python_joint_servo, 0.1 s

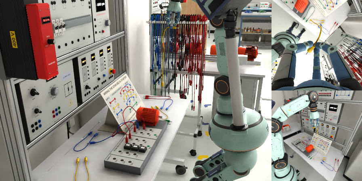R joints 29 -7 63 6 106 53, 330 -139 634, 14 -5 -99, 19 -98 8, 4, tips 0 -20 145, 5 0 146, -5 3 147. Torso joints 219. Base. Camera -65 1580 881, 33 -87 -36, -94 -34 -3
arm.servo_j([0.501, -0.114, 1.099, 0.109, 1.852, 0.928])
arm.gripper.move(0.004)
arm.move_thumb(0.000, -0.020, 0.145)
arm.move_index(0.005, 0.000, 0.146)
arm.move_middle(-0.005, 0.003, 0.147)
torso.move(0.219)
base.move(0.000, 0.000, 0.000)

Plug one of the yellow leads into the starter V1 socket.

arm.gripper.move(0.015)
arm.move_thumb(0.000, -0.004, 0.138)
arm.move_index(-0.018, -0.010, 0.129)
arm.move_middle(0.018, -0.011, 0.129)
